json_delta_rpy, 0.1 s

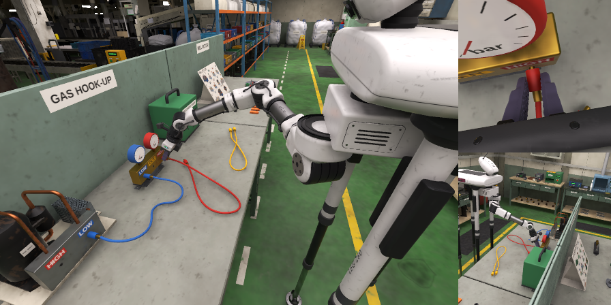R 857 -248 70, 48 1 -88, 1 -100 -1, 18. Base. Camera 346 481 637, 21 -81 -55, -97 -25 -2

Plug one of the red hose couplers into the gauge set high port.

{"arm": {"position": {"x": 1.8, "y": -0.1, "z": 0.1}, "grip": 0.00}}
